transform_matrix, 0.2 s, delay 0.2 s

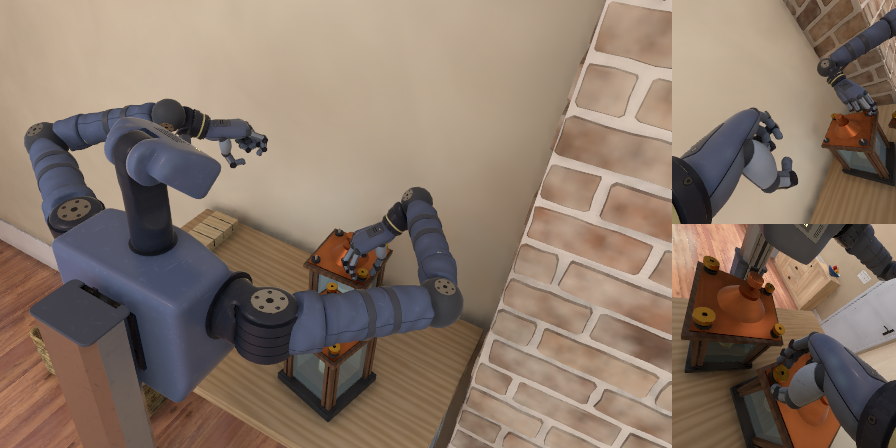R 492 -207 1074, -3 4 -100, -69 72 5, 33, tips 14 23 124, 24 71 126, 6 71 125, -10 40 66, -21 39 60. L 479 116 1282, 33 -34 -88, -62 63 -47, 18, tips 17 -24 106, 17 -70 108, 6 -44 74, -10 -40 66, -21 -39 60. Base. Camera -450 -606 1994, 71 36 -61, 51 -86 7
right matrix: -0.724 -0.689 -0.035 0.492 -0.690 0.723 0.037 -0.207 -0.001 0.051 -0.999 1.074; gripper: 0.033; thumb: 0.014 0.023 0.124; index: 0.024 0.071 0.126; middle: 0.006 0.071 0.125; ring: -0.010 0.040 0.066; little: -0.021 0.039 0.060
left matrix: -0.714 -0.619 0.328 0.479 -0.700 0.627 -0.341 0.116 0.005 -0.473 -0.881 1.282; gripper: 0.018; thumb: 0.017 -0.024 0.106; index: 0.017 -0.070 0.108; middle: 0.006 -0.044 0.074; ring: -0.010 -0.040 0.066; little: -0.021 -0.039 0.060
base: 0.000 0.000 0.000

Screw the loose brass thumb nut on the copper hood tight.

right matrix: -0.737 -0.675 -0.034 0.493 -0.676 0.736 0.037 -0.207 0.000 0.050 -0.999 1.074; gripper: 0.023; thumb: 0.015 0.027 0.124; index: 0.024 0.064 0.125; middle: 0.006 0.066 0.125
left matrix: -0.714 -0.619 0.328 0.480 -0.700 0.627 -0.341 0.116 0.006 -0.473 -0.881 1.282; thumb: 0.017 -0.023 0.106; index: 0.017 -0.071 0.108; middle: 0.007 -0.043 0.074; little: -0.021 -0.039 0.059
